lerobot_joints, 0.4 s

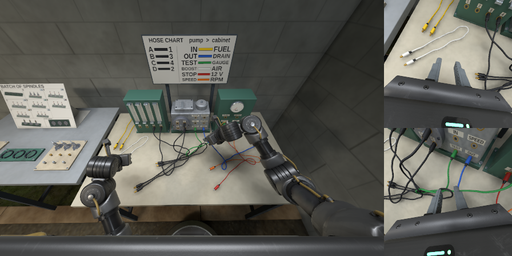R joints 37 15 -28 97 -83 -53 80, 578 -89 132, 45 38 -81, 65 -76 0, 28. L joints -1 -10 26 134 -31 -90 11, 452 342 140, 62 18 -77, 18 -98 -8, 31. Torso joints 874. Base. Head 0 48. Camera 129 -1 718, 67 0 -74, 0 -100 0
{"right_j1.pos": 37.0, "right_j2.pos": 15.0, "right_j3.pos": -28.1, "right_j4.pos": 97.5, "right_j5.pos": -83.4, "right_j6.pos": -53.1, "right_j7.pos": 79.5, "right_grip.pos": 26, "left_j1.pos": -1.2, "left_j2.pos": -9.7, "left_j3.pos": 25.7, "left_j4.pos": 134.1, "left_j5.pos": -31.5, "left_j6.pos": -89.7, "left_j7.pos": 11.2, "left_grip.pos": 28, "t1.pos": 873.8, "forward.pos": 0.0, "left.pos": 0.0, "turn_left.pos": 0.0, "pan.pos": 0.1, "tilt.pos": 48.0}

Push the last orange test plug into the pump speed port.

{"right_j1.pos": 39.6, "right_j2.pos": 23.5, "right_j3.pos": -34.3, "right_j4.pos": 101.0, "right_j5.pos": -83.1, "right_j6.pos": -35.5, "right_j7.pos": 71.4, "right_grip.pos": 26, "left_j1.pos": -1.1, "left_j2.pos": -9.8, "left_j3.pos": 25.7, "left_j4.pos": 134.1, "left_j5.pos": -31.4, "left_j6.pos": -89.8, "left_j7.pos": 11.0, "left_grip.pos": 28, "t1.pos": 873.2, "forward.pos": 0.1, "left.pos": 0.0, "turn_left.pos": 0.0, "pan.pos": 0.1, "tilt.pos": 48.0}
